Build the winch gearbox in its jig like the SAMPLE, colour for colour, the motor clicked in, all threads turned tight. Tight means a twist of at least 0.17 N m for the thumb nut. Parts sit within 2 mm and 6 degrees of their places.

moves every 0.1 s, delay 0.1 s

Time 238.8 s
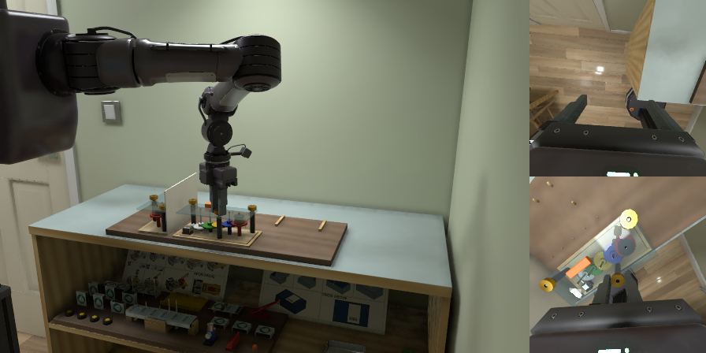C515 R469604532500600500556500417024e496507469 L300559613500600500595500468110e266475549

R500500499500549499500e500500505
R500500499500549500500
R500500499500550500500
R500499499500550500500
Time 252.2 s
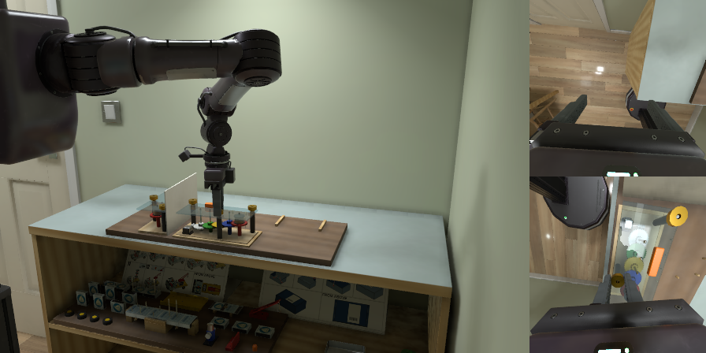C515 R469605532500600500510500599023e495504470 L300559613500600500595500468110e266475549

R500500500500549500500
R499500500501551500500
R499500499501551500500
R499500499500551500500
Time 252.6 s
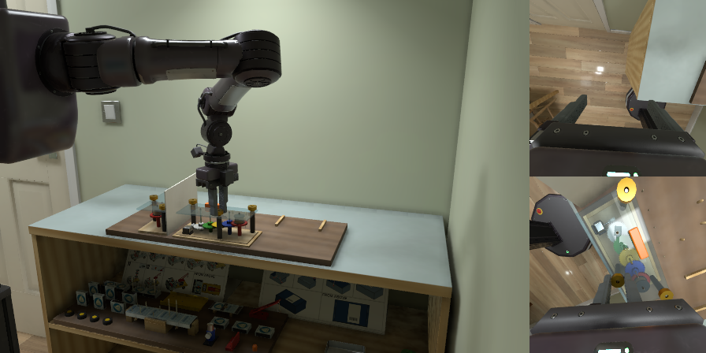C515 R469605532500600500572500570023e495505470 L300559613500600500595500468110e266475549

R499500499500551500500e500500503 Le502500501
R499500499500552500500
R499500499501552500500
R499500499501551500500
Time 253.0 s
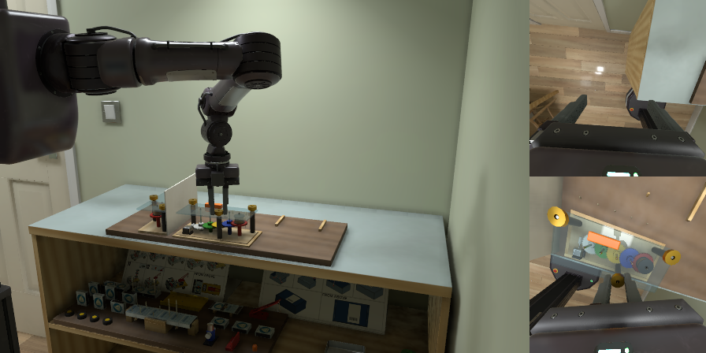C515 R469605532500600500600500499023e496506470 L301559613500600500595500468110e266475549

R499500499500551500500
R498500499500551500500e500501504
R498500499500551500500
R498500500500551501500
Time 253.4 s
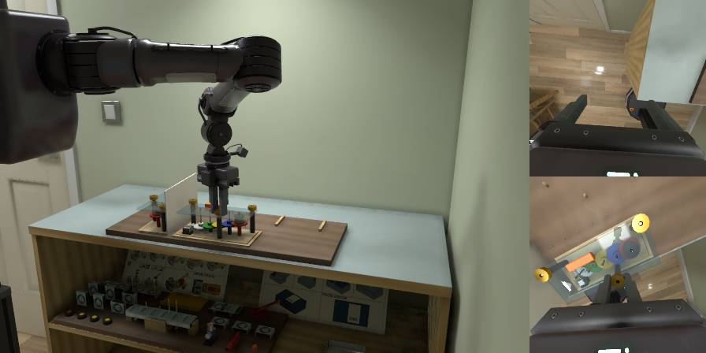C515 R469605532501600500570500429023e496507469 L301559613500600500595500468110e266475549

R498500500501551501500
R498500500501551500500e500501503
R498500500500551500500
R498500500500551500500
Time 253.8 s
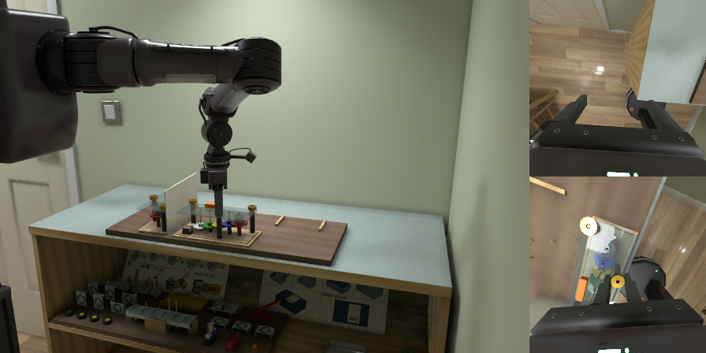C515 R469605532500600500499500400023e496508469 L301559613500600500595500468110e266475549

R498500500500551500500
R498500501501551500500
R498500501501551500500e500501503
R498500501501551501500
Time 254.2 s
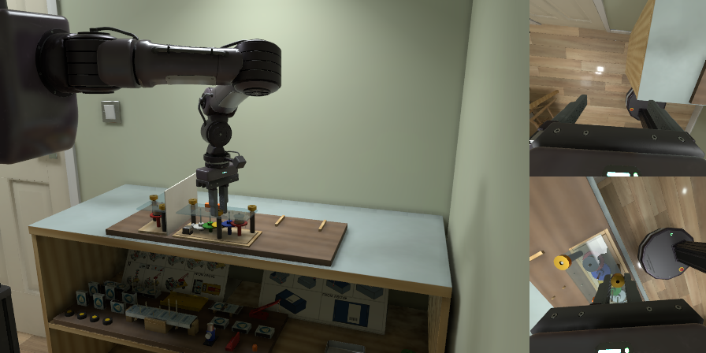C515 R469605532501600500422500437023e496509469 L301559613500600500595500468110e266475549

R499500501501551501500
R499500501501552500500
R499500501500552500500e500500504
R499500501501551500500
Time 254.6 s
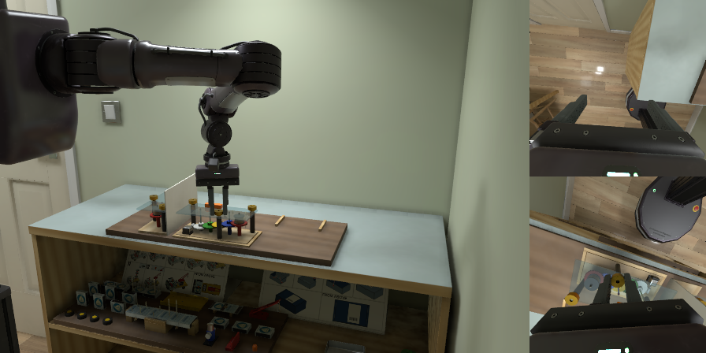C515 R469605532500600500400500501023e496510468 L300559613500600500595500468110e266475549

R499500501501551500500
R499500501501547500509
R499500501501530500500
R499500501501512500500
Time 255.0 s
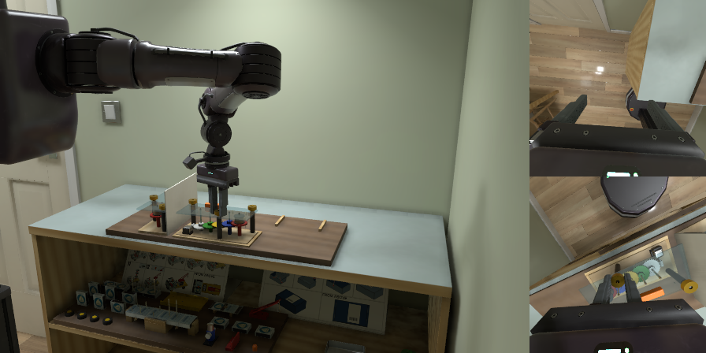C515 R469605532501600500428501569023e496511468 L300559613500600500595500468110e266475549

hold
hold
hold
hold
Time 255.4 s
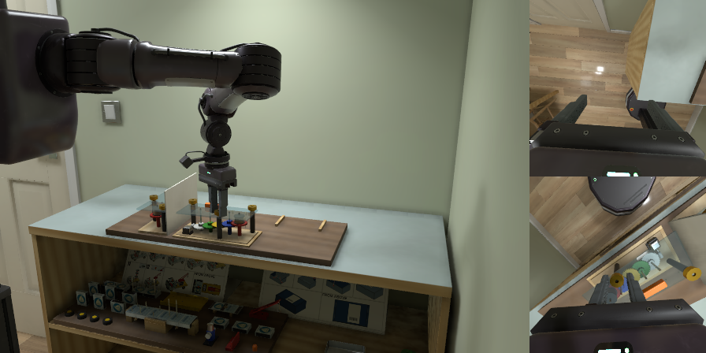C515 R469605532501600500436500577032e496511469 L300559613500600500595500468110e266475549

hold
hold
R500499498
hold
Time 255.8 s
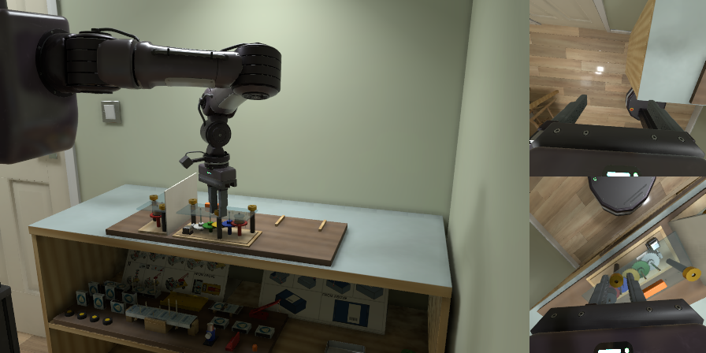C515 R469605532501600500436500577032e496511468 L300559613500600500595500468110e266475549

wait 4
R500500499
hold
hold
hold
R500499498499478501500
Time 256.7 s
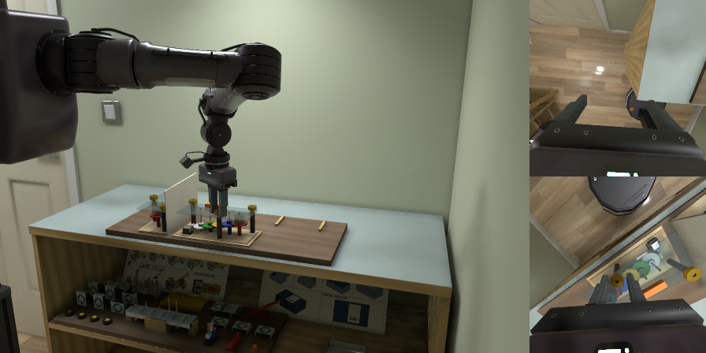C515 R469605532501600500436500577032e496511468 L300559613500600500595500468110e266475549

R500499498499457501500e500496505
R500499499500450501500
R499499500501449500500
R500500499501449500500
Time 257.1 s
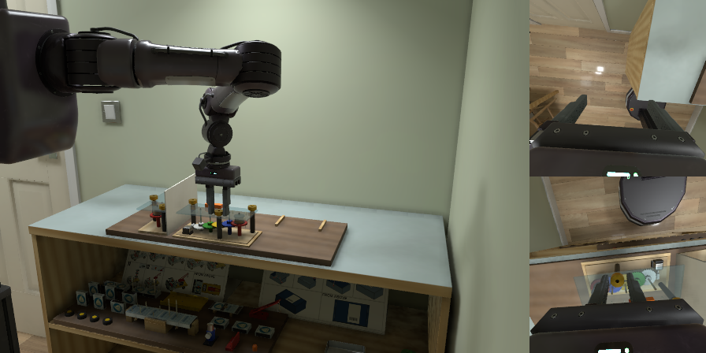C515 R469605532500600500401500516032e496510468 L300559613500600500595500468110e266475549

R500500499500449500500
R500499499500449500500e500497505
R500499499500448500500
R500499499500448500500
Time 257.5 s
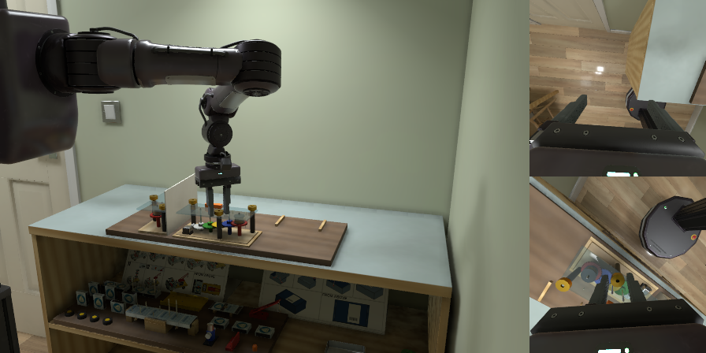C515 R469605532500600500419499441032e496509469 L300559613500600500595500468110e266475549

R499500498500449500500
R499500498501449501500e500496503
R500499499501449501500
R500498500501449500500
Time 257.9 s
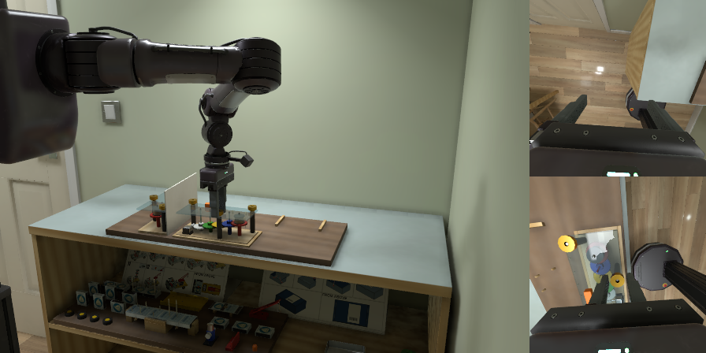C515 R469605532499600500475499403032e496508469 L300559613500600500595500468110e266475549

R500499499500449500500
R500500499500449500500
R500500499501449500500
R500499498501449500500e500496503
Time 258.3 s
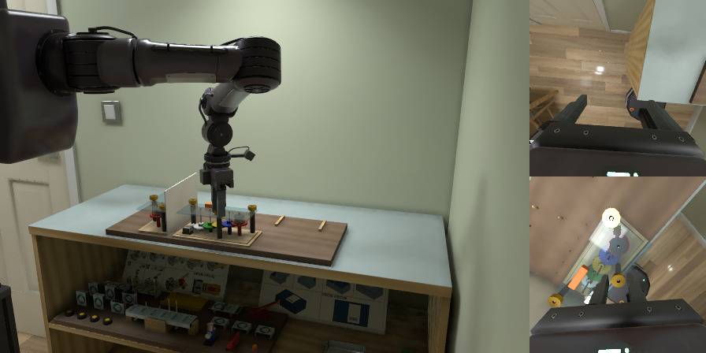C515 R469605532499600499551500414032e496508470 L300559613500600500595500468110e266475549

R500499498501449500500
R499499499501448500500
R500500499500449500500
R500499500500449500500e500496505 Le503501502
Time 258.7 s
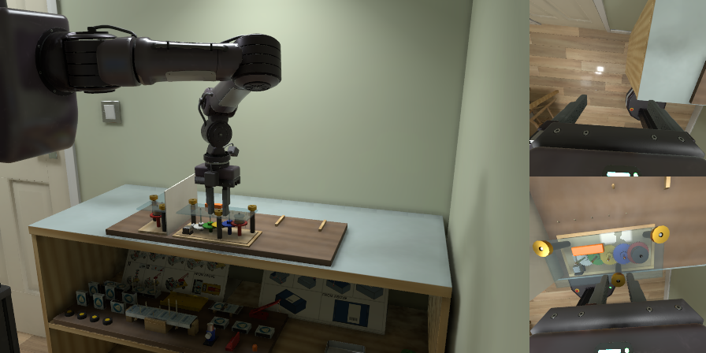C515 R469605532500600500597500475032e496507469 L300559613500600500595500468110e266475549

R500499499500449501500
R500499499500449500500
R500499499501449500500
R500499499501448501500e499496504
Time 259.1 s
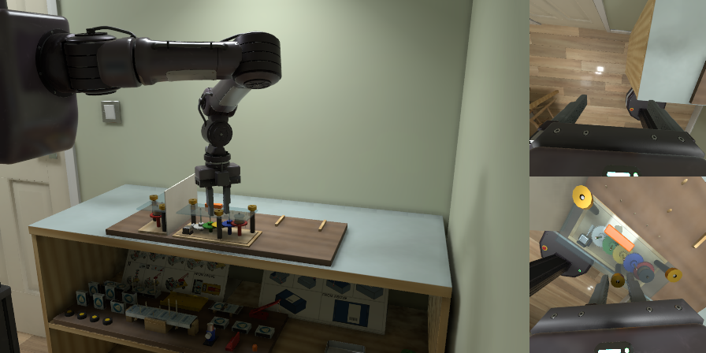C515 R469605532500600500581500559032e496505470 L300559613500600500595500468110e266475549

R500500498500448500500
R500500499500449500500
R499500499500453500500
R500499499500471500500
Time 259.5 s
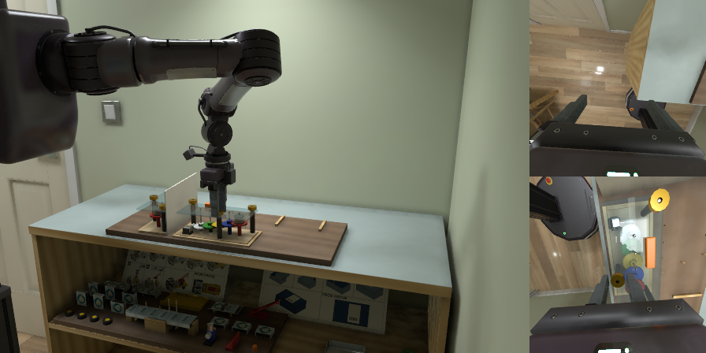C515 R469605532500600499526501597032e495504471 L300559613500600500595500468110e266475549

R500499499500490500500
hold
R499499499500500500489
hold
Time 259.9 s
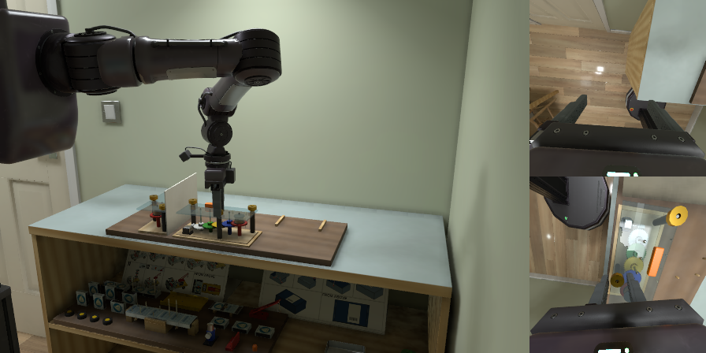C515 R469605532500600499509501600032e495504471 L300559613500600500595500468110e266475549

hold
R500500499
hold
hold
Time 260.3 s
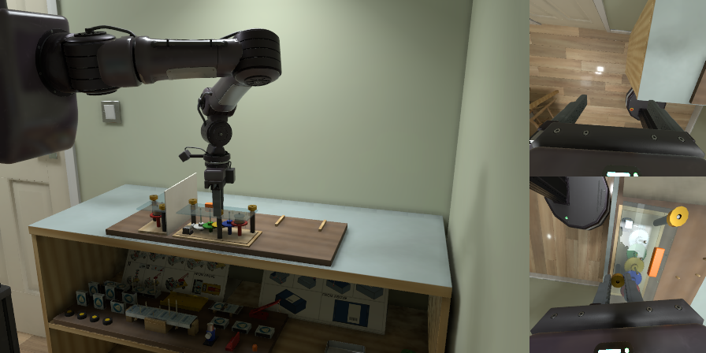C515 R469605532500600499509501600023e495504471 L300559613500600500595500468110e266475549

R500500499500504500500
R500500499500522500500
R500500499500541500500e500500501
R500500499500549500500
